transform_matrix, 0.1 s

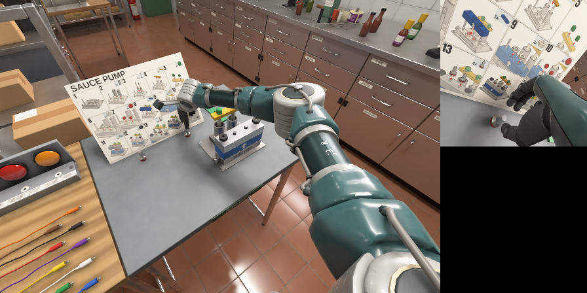R 740 -141 926, -1 2 -100, 100 -5 -1, 28, tips 15 25 124, 24 68 126, 6 68 126, -10 41 66, -21 39 60. Base. Head -23 49. Camera 127 -34 1474, 61 -26 -75, -39 -92 0
matrix: 0.052 0.999 -0.006 0.740 0.998 -0.052 0.022 -0.141 0.022 -0.008 -1.000 0.926; gripper: 0.028; thumb: 0.015 0.025 0.124; index: 0.024 0.068 0.126; middle: 0.006 0.068 0.126; ring: -0.010 0.041 0.066; little: -0.021 0.039 0.060
base: 0.000 0.000 0.000
head: -0.401 0.850

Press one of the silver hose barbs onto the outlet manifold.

matrix: 0.052 0.999 -0.007 0.740 0.998 -0.052 0.023 -0.141 0.023 -0.009 -1.000 0.926; middle: 0.006 0.067 0.125
head: -0.401 0.849
